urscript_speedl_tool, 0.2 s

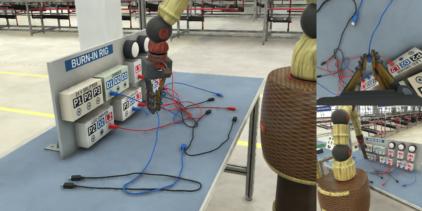R -28 427 1153, -9 98 18, -91 0 -42, 14. Camera 558, -1 35 94, 100 4 0

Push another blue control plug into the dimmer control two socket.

speedl(in_tool([-0.230, 0.010, -0.086, -0.27, -0.01, -1.28]), a=5)
rq_move(255)
